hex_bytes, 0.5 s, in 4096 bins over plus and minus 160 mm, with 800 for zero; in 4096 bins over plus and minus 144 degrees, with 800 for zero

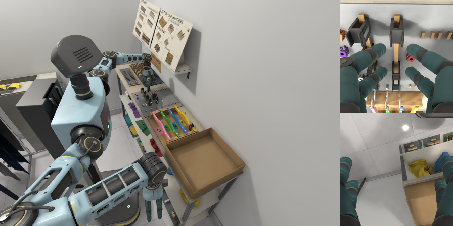R -20 659 245, 0 100 0, -20 0 98, 112, tips 19 -66 131, 19 66 131, -19 66 131, -19 -66 131. L -123 786 1220, 12 97 -23, 89 0 47, 26, tips 19 21 131, 19 -21 131, -19 -21 131, -19 22 131. Base. Camera 874, 5 67 74, 100 -7 0

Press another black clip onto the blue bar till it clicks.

8008008008008008000008008008008008008008008008008008008007E0804805800800800C38800800800800800800800800800800800800800800800
